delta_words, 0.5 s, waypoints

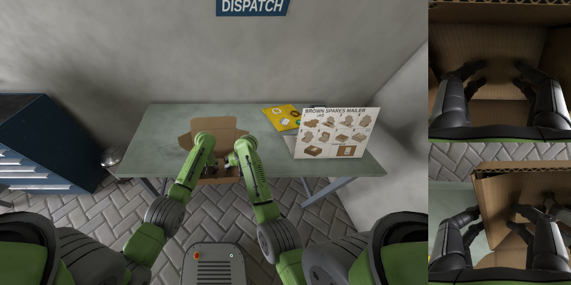R 105 677 407, -7 97 24, -99 -5 -9, 42, tips 18 -32 146, 18 26 145, -18 20 144, -18 -32 146. L -40 717 400, 0 100 1, -100 0 -7, 49, tips 18 33 147, 18 -32 146, -18 -33 146, -18 34 147. Base. Head 0 50. Camera 734, 0 76 64, 100 0 0

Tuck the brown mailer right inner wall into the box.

R right 7 down 29 away 1 tipnear 2 cw 1 tipright 3 close 40t500521495i500478493m500482494r500529491 L left 4 down 18 near 5 tipaway 0 close 5t500495499i500502501m500500500r500505501 B500500500
